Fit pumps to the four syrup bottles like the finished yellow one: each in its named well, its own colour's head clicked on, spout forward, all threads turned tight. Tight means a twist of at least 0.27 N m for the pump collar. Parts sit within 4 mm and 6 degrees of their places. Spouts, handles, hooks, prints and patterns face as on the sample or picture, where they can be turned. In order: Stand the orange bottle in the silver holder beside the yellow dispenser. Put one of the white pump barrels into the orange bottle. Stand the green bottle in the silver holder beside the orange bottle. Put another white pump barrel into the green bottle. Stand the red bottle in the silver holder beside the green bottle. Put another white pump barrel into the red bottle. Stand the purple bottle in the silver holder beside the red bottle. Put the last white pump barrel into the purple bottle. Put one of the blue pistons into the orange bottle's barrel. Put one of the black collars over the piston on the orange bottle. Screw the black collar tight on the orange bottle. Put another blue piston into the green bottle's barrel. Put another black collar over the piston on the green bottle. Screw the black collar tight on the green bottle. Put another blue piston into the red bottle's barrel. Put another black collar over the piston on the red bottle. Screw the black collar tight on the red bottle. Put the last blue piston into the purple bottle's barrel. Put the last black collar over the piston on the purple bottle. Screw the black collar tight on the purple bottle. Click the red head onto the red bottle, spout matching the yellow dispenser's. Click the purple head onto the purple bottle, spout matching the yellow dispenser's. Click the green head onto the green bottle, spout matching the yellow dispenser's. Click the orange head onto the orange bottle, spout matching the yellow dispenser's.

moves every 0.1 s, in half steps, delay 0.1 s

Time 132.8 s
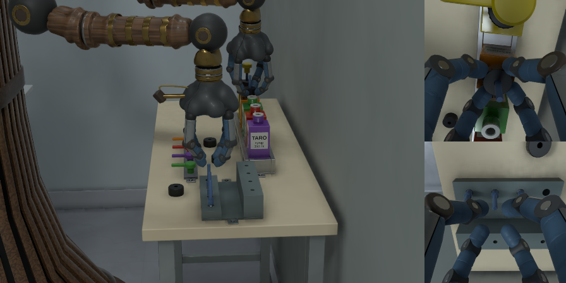C519 R494631597499600500568500573030t500475679i525500679m500525679r475500679e394551625 L523623716499598519560485579030t500526679i523497678m495476676r473505678e423544731

Lt498481490r524489487
Lt498481489i485509492
Lt498481489
Lt498478487i482510489m509519491r527489484
L499500501503514500500t498476486i479510488m509521490r530489482
L499500501503526503500t498476486m510522490r530488482
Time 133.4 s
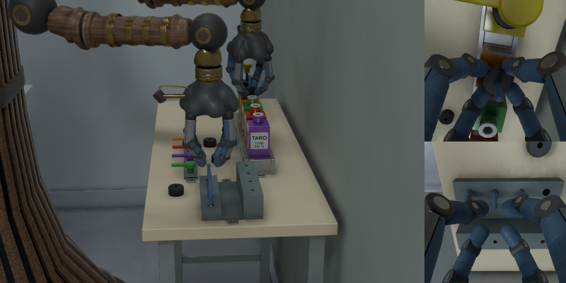C519 R494631597499600500568500573030t500475679i525500679m500525679r475500679e394551625 L523623716498598518556486582030t500526679i523499678m497476677r473504678e423544731

L499498501503528503500t498476486i478510487
L499500501503524503500t498476486i478511487r530487482
L497500500503516503500t498476485i478512487m511522490
Lt498476485i478513487r530486482
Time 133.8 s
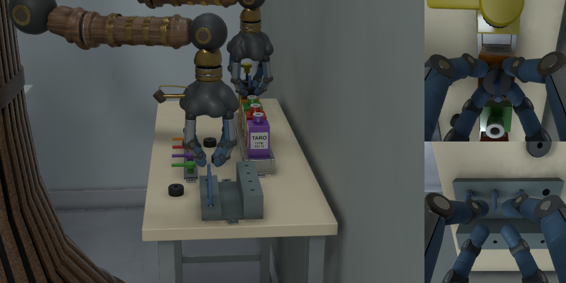C519 R494631597499600500568500573030t500475679i525500679m500525679r475500679e394551625 L523623716499598518568488573030t500526679i523498678m496476677r473504677e423544732

Lt498476485r530485482
Lt498476486i478514487m512522490
R497500500 Lt498476485i478514486m512522489
R496512501 Lt498476485m513522489r530484481
R496524501 Lt498476485i477514486
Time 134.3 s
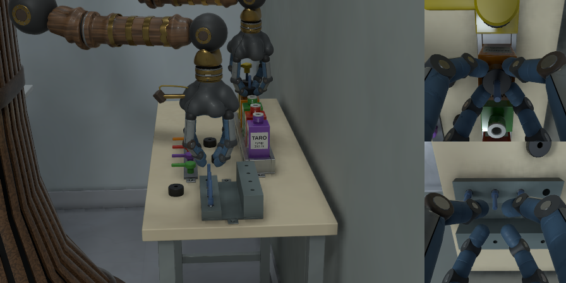C519 R494631597499600500568500573030t500475679i525500679m500525679r475500679e394551625 L523623716498598518569488572030t500526679i523499678m497476677r473504677e424543732

R497532500 Lt498476486i477515486m513521490r530483482
R497534500 Lt497476486
R497530500 Lt497476485
R497520503 Lt497476485
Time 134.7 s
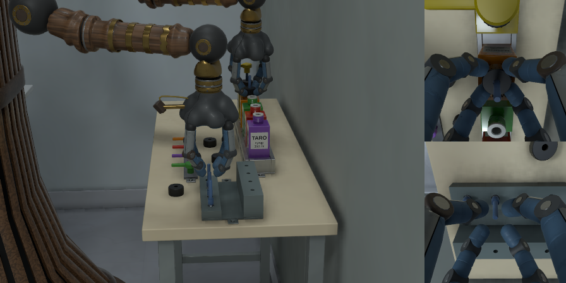C519 R493638597499600500568500573030t500475679i525500679m500525679r475500679e394551624 L523623716498598518569488572030t500526679i524499678m498476677r473503677e424543732

R497510503 Lt497476485
Lt497476485m513521490
Lt497476485
Lt497476485i477515485r529483482
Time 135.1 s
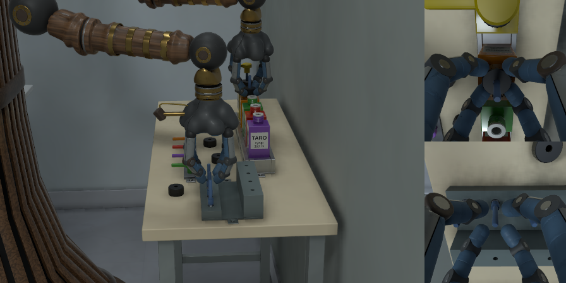C519 R493641597499600500568500573030t500475679i525500679m500525679r475500679e394551624 L523623716498598518568488572030t500526679i524499678m498476677r473503677e424543732

Lt497476485
Lt497476485i476515485
Lt497476485
Lt497476485
Lt497476486
Lt497476486
Lt497476486r529483483
Ri499500500r501500500 Lt498477486i476512485m510521490r528486483
R497498500499500499500t500504500i494500500m500495500r506500500 Lt499488494i488507494m504510496r514496494
L497498500t500501500i500501500m500501500r501500500
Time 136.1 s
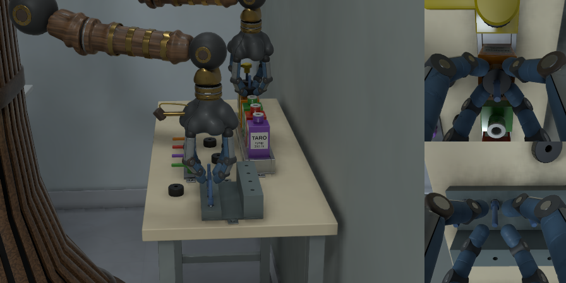C519 R493641597499600500568500573030t500475679i525500679m500525679r475500679e394551624 L523623716498598518568488572030t500526679i524500678m498476677r473503677e424543732

R499498501500500497500t500504500i494500499m500495500r506500499 L499496501i501500500m501499500r499499500
Rt500504500i494500499m500495500r506500499 L499496501t500501500i502500500m502498501r499497500
Rt500504501i494500500m500495500r506500500 L499496501t500501499i502501499m502497500r498497499
Rt500504500m500495500r505500500 L499496501t500502499i503501499m502496500r497498499
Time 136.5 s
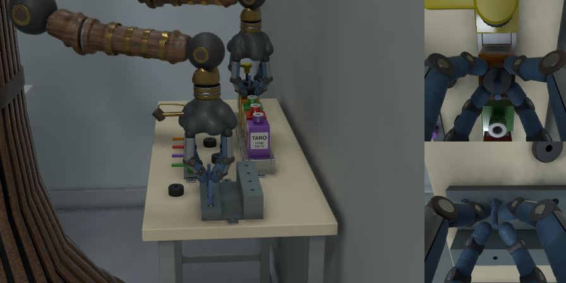C519 R493641597501600500568500573020t500480679i518500679m500520679r481500679e394551625 L523623716499598518570488571035t500529680i526499679m497475678r471505678e424544732

Rt500505500i495500500m500494500r505500500 Lt500506499i509501500m502491500r492497500
Rt500506500i494500500m500494500r506500500 Li508500500m501493501
Rt500505500i494500500m500494500r506500500 Lt500504500m501495501r496498502
Rt500505500i499500499m500494499r501500499 Lt500501500r500499501
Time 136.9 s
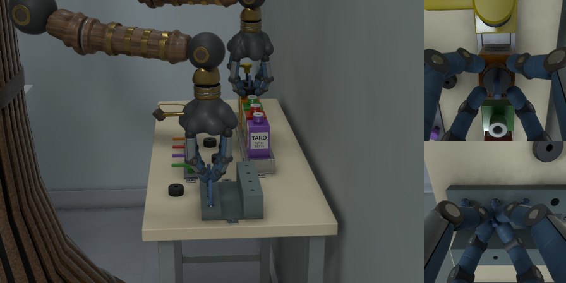C519 R493641597501600500568500573009t500486679i513500680m500514680r487500680e394551625 L523623716499598519570487570046t500534679i532500678m499468678r465501678e424544732

Rt500506500m500498499 Lr502499501
Rt500503498i493500497m500494497r507500497 L499498501
Rt500506495i486500494m500488493r514500494
Rt500509493i481500490m500482489r519500490
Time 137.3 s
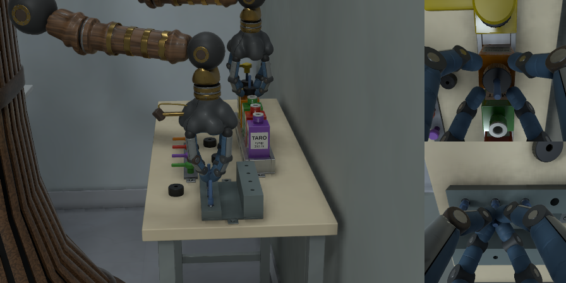C519 R493641597501600500568500573004t500489680i512500680m500513680r488500680e394551625 L523623716499598519570487570049t500535679i535500678m499466678r465500679e424543732

Rt500511493i481500489m500482489r519500489
Rm500483490
hold
Rt500510494
hold
L496498501
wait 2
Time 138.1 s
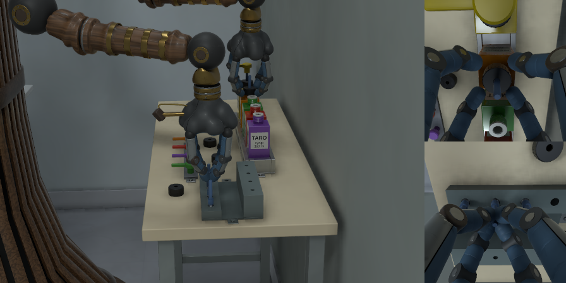C519 R493641597501600500568500573003t500489679i511500680m500511679r489500680e394551625 L523623716499598519570487570049t500535679i535500678m499466678r466500679e423544732

R499496501 L497496503
R499482501 L497486503
R499466501 L499472501
R497444503 L499452501
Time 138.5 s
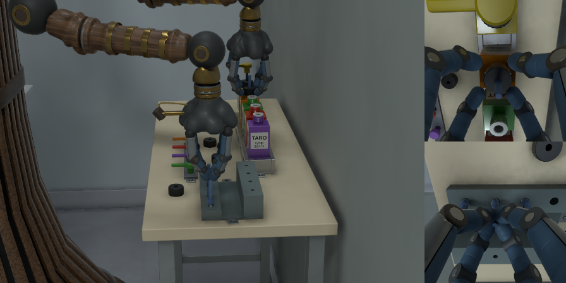C519 R493639597501600500568500573003t500489679i511500680m500511679r489500680e393551625 L523621716499598519570487570049t500535679i535500678m499466678r466500679e423544732

R500426508 L497438503500498500500
R507424534 L494436505499488499500
R515432562 L489442512497476494500
R523446585 L476454533496460493500
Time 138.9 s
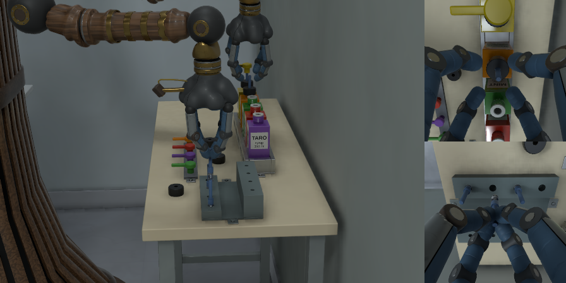C519 R494625600501600500568499573003t500489679i511500680m500511679r489500680e392551627 L522609716499598518567487573049t500535679i535500678m499466678r466500679e422544732

R526460598 L459466556495442491500
R527468602 L445474574493426490500
R527470602 L439478582492414488500
R527472602e553494436 L438480583491408490500
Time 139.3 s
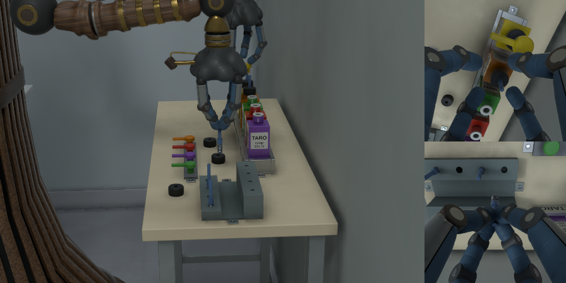C519 R501615623501600499568500573003t500489679i511500680m500511679r489500680e397551621 L513600729500599513523487596049t500535679i535500678m499466678r466500679e409548737

R529472603e567490428 L438482583490406492500
R528474599i482502489r518501489 L441484581490410495500
R530472602 L444488575490416495500
R530472602 L448492568494428497500
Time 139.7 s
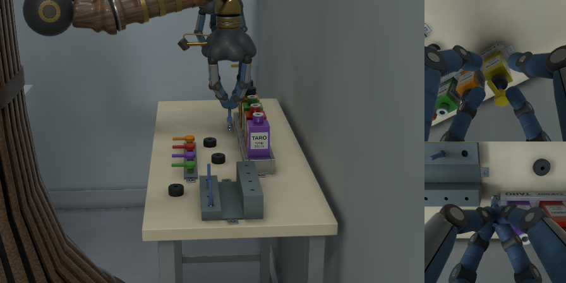C519 R507610642501600498569501573003t500489679i511500680m500511679r489500680e408549610 L502597744500600506463495593049t500535679i535500678m500466678r466500679e400550740

R530472605 L455496557494444500500
R529472603 L467506544494458500500
R530470602 L476516530497468500500
R530472602 L487518515500480500500
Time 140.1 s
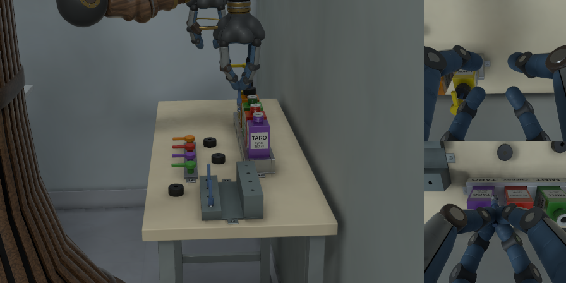C519 R515603668500600498568501573003t500489679i511500680m500511679r489500680e433541608 L492597758501600500424500564049t500535679i535500678m499466678r466500679e391551742

R529474598e585458531 L494516503500488500500
R525480588503498500500 L499508499
R522486575
R517498557
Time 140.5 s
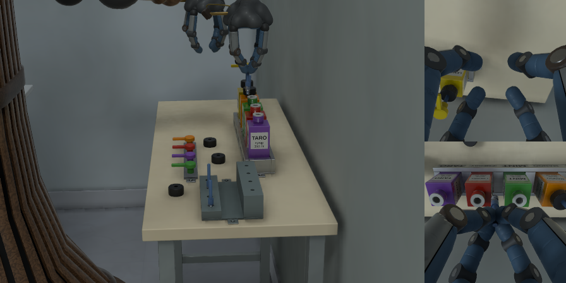C519 R521599686500600498568501573003t500489679i511500680m500511679r489500680e446535614 L491600759500600500418500558049t500535679i535500678m500466678r466500679e390551742

R512508540
R506516522
R501516504
R497510497
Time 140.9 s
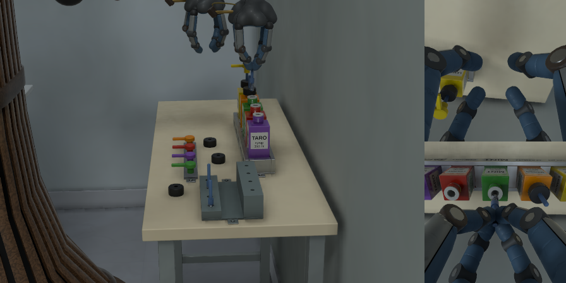C519 R524601696500600499568501573003t500489679i511500680m500511679r489500680e452531620 L491600759500600500419500558049t500535679i535500678m500466678r466500679e390551742

hold
R499498499501500499500
hold
hold
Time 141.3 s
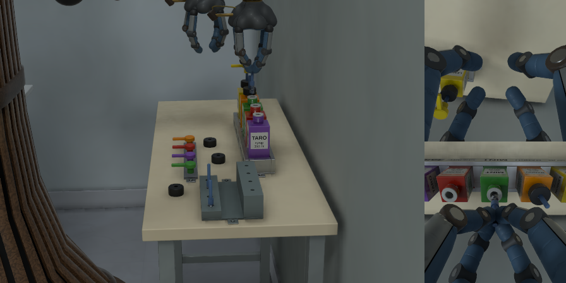C519 R524602696501600500568500573003t500489679i511500680m500511679r489500680e452531620 L491600759500600500419500558049t500535679i535500678m500466678r466500679e390551742

hold
R497498497 L497498497
R497498494 L499498496
hold
L497498497
hold
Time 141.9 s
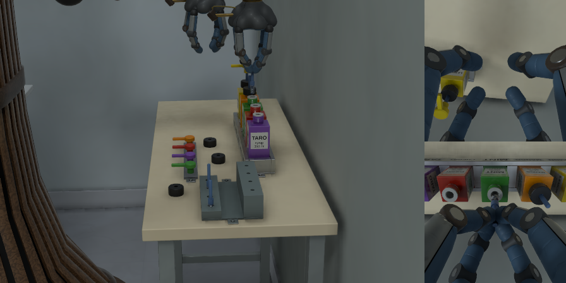C519 R524602696501600500568500573003t500489679i511500680m500511679r489500680e451531620 L492600759500600500419500558049t500535679i535500678m500466678r466500679e390551742

hold
R499500499
R497504497503500500500
R497508497506500500500
R499510496
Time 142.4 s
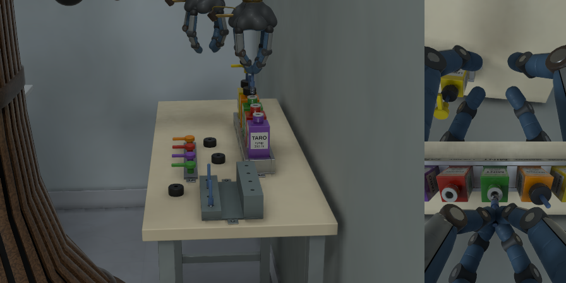C519 R524603695500600501568499573003t500489679i511500680m500511679r489500680e450532619 L491600759500600500419500558049t500535679i535500678m500466678r466500679e390551742

R499510496
R497508500
R497508500
R499508499
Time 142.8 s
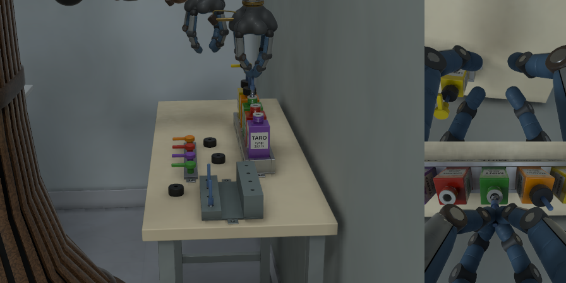C519 R524605695500600502568498573003t500489679i511500680m500511679r489500680e450532619 L491600759500600500419500558049t500535679i535500678m500466678r466500679e390551742

R497512497
R496512498
R496512498
R499512499
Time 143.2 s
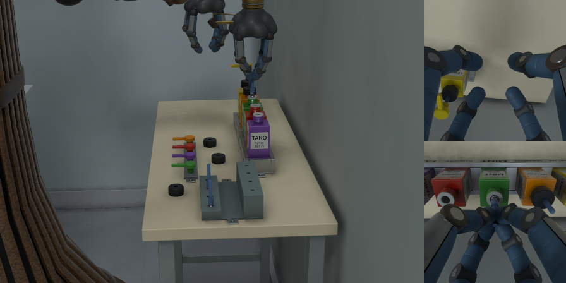C519 R524607695500600502568498573002t500489678i511500680m500511679r489500680e450532620 L491600759500600500419500558049t500535679i535500678m500466678r466500679e390551742

R497512497
R496512498
R496512498
R496512498
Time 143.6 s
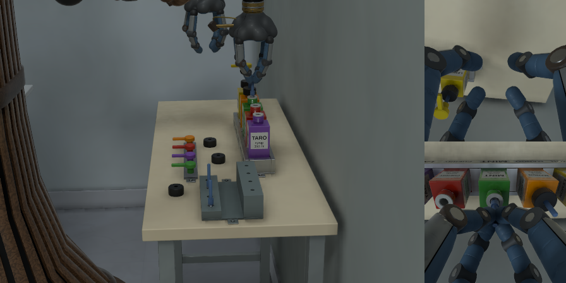C519 R524609695500600502568498573002t500489678i511500680m500511679r489500680e450532620 L491600759500600500419500558049t500535679i535500678m500466678r466500679e390551742

R497512500
R499512499
R497512497
R496512498
